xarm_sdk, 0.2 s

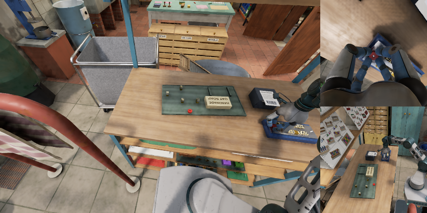R 437 -363 55, 1 1 -100, -11 -99 -1, 20, tips 0 -19 157, 19 0 158, 0 19 158, -19 0 157. Base. Camera 14 174 651, 60 9 -79, 15 -99 0
arm.set_servo_cartesian([437.4, -363.4, 55.1, -179.5, -0.4, -6.5])
arm.set_gripper_position(105)
arm.move_thumb(0.0, -19.3, 157.0)
arm.move_index(19.4, 0.0, 157.6)
arm.move_middle(0.0, 19.4, 157.6)
arm.move_ring(-19.3, 0.0, 157.2)
base.move(0.0, 0.0, 0.0)

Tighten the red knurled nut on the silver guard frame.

arm.set_servo_cartesian([437.5, -363.5, 56.0, -179.3, 0.1, -34.8])
arm.set_gripper_position(26)
arm.move_thumb(0.0, -13.0, 154.1)
arm.move_index(7.2, 0.0, 151.7)
arm.move_middle(0.0, 7.2, 151.6)
arm.move_ring(-8.4, 0.0, 151.9)
